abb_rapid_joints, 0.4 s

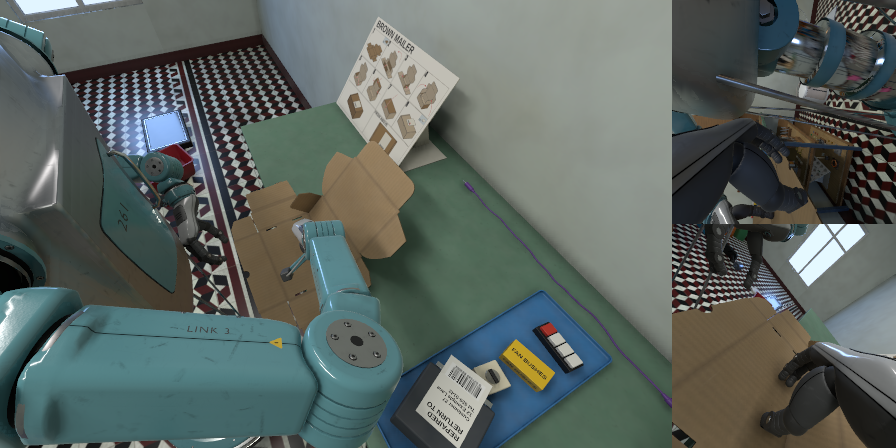R joints 74 29 -109 96 73 -26 -21, 396 -21 819, 11 2 -99, 0 100 2, 50, tips 15 14 125, 21 80 125, 4 79 125. L joints -32 24 -15 131 60 -58 -111, 204 76 834, 49 -34 -80, 36 92 -17, 50, tips 15 -14 125, 21 -80 126, 4 -79 126. Torso joints 354. Base. Camera 279 -422 1467, 26 55 -79, 89 -45 -2
T_ROB_R: MoveAbsJ [73.8,28.7,-109.2,96.3,73.5,-26.3,-21.2], vmax, fine, tool0;
T_ROB_R: g_MoveTo 50.1;
T_ROB_R: Set_thumb [15.2,14.3,124.7];
T_ROB_R: Set_index [20.9,79.5,125.4];
T_ROB_R: Set_middle [4.2,79.2,125.0];
T_ROB_L: MoveAbsJ [-31.8,23.6,-14.9,131.2,60.5,-57.9,-111.4], vmax, fine, tool0;
T_ROB_L: g_MoveTo 50.2;
T_ROB_L: Set_thumb [15.1,-14.2,124.7];
T_ROB_L: Set_index [20.9,-79.7,125.7];
T_ROB_L: Set_middle [3.8,-79.3,125.8];
Set_torso [354.4];
Set_base [0.0,0.0,0.0];

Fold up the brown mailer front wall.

T_ROB_R: MoveAbsJ [73.6,28.7,-109.2,96.2,73.5,-26.0,-21.3], vmax, fine, tool0;
T_ROB_R: g_MoveTo 51.7;
T_ROB_R: Set_thumb [15.6,12.6,124.3];
T_ROB_R: Set_index [21.5,80.3,125.4];
T_ROB_R: Set_middle [4.2,79.3,125.0];
T_ROB_L: MoveAbsJ [-30.0,18.6,-22.7,114.0,66.8,-45.4,-134.2], vmax, fine, tool0;
T_ROB_L: g_MoveTo 50.4;
T_ROB_L: Set_thumb [15.3,-14.1,124.7];
T_ROB_L: Set_index [20.9,-79.5,125.8];
Set_base [0.1,0.1,0.0];
